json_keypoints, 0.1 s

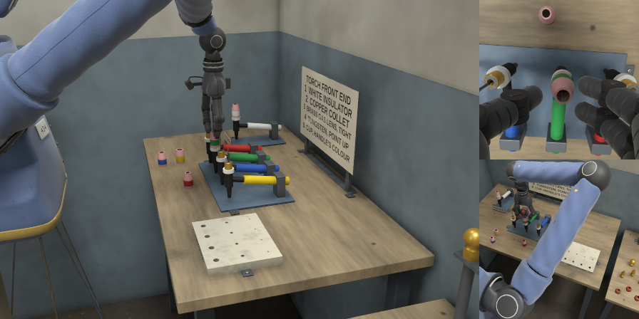R 628 24 170, -2 1 -100, 0 100 0, 34, tips 0 -29 177, 15 28 178, -15 28 178. Base. Camera 361 -1304 611, 23 90 -37, 97 -26 -2
{"arm": {"points": [630.0, 23.0, 290.3, 627.6, -3.7, 170.2, 627.7, 50.8, 170.5], "thumb": [0.0, -28.9, 176.7], "index": [15.2, 28.1, 177.8], "middle": [-15.2, 28.1, 178.0]}, "base": [0.0, 0.0, 0.000]}

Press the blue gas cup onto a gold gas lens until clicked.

{"arm": {"points": [627.7, 25.9, 321.2, 625.3, -2.1, 201.1, 625.4, 55.0, 201.3], "thumb": [0.0, -30.9, 176.7], "index": [15.2, 29.1, 177.8], "middle": [-15.2, 29.2, 177.9]}, "base": [0.1, 0.0, 0.000]}
